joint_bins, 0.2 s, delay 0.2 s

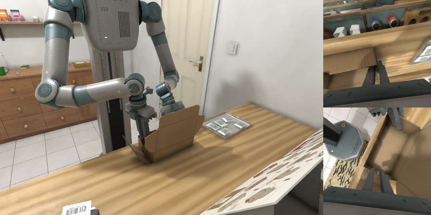R joints 37 21 -55 99 46 -98 130, 524 -68 88, 1 13 -99, 96 29 4, 19. L joints 5 22 -42 111 -14 -72 48, 534 157 34, 68 6 -73, -1 100 7, 12. Torso joints 903. Base. Camera 1107 -373 567, -74 50 -45, 55 83 2

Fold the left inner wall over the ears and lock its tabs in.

139 117 110 121 125 130 90 39 128 128 128 128 128 128 128 19 128 128 128 128
